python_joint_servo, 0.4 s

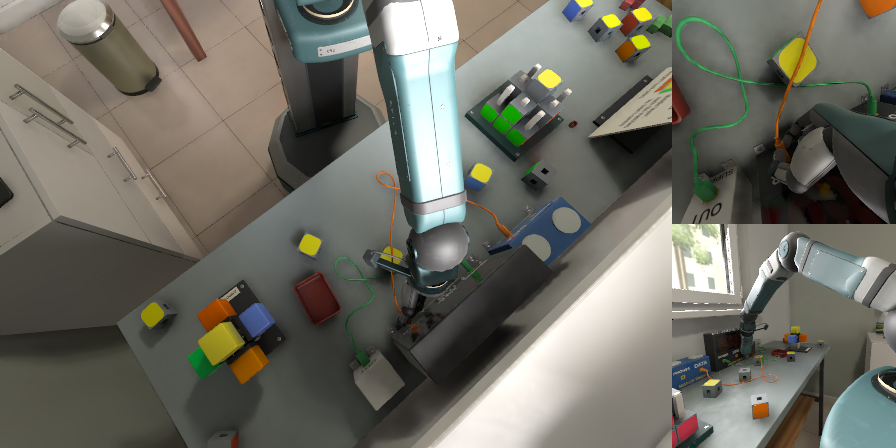R joints 5 50 75 32 -136, 755 -93 34, 68 -47 -56, -25 58 -78, 1, tips 20 35 107, 19 56 108, 6 45 63. Torso joints 508. Camera 686 -197 639, -25 7 -97, 34 94 -2
arm.servo_j([0.084, 0.880, 1.305, 0.554, -2.377])
arm.gripper.move(0.001)
arm.move_thumb(0.020, 0.035, 0.107)
arm.move_index(0.019, 0.056, 0.108)
arm.move_middle(0.006, 0.045, 0.063)
torso.move(0.508)

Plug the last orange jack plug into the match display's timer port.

arm.servo_j([0.084, 0.889, 1.287, 0.562, -2.378])
arm.gripper.move(0.000)
arm.move_thumb(0.020, 0.053, 0.095)
arm.move_index(0.023, 0.038, 0.096)
